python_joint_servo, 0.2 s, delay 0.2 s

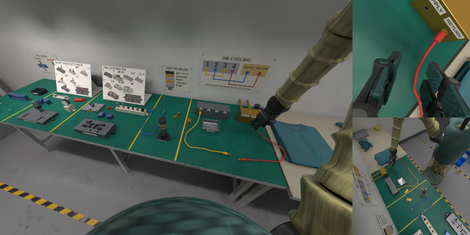R joints 147 17 -28 121 51 -2 -92, 613 -569 119, 31 -21 -93, 12 -96 26, 40. Torso joints 619. Base. Camera 133 -8 672, 73 -7 -68, -9 -100 0
arm.servo_j([2.567, 0.296, -0.488, 2.105, 0.894, -0.031, -1.610])
arm.gripper.move(0.040)
torso.move(0.619)
base.move(0.000, 0.000, 0.000)

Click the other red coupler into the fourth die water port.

arm.servo_j([2.689, 0.363, -0.458, 2.306, 0.572, 0.156, -1.867])
base.move(0.000, 0.000, 0.001)
